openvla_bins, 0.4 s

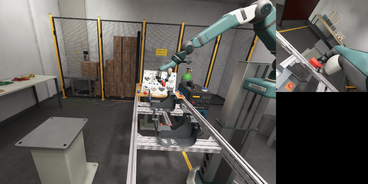R 159 -63 728, -5 91 42, -100 -5 -3, 8, tips 14 36 125, 21 59 126, 4 60 125. Base. Camera 517, 5 -94 -34

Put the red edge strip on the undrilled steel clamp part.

125 153 139 128 128 128 0 128 128 128 128 128 128 128 128 128 128 128 128
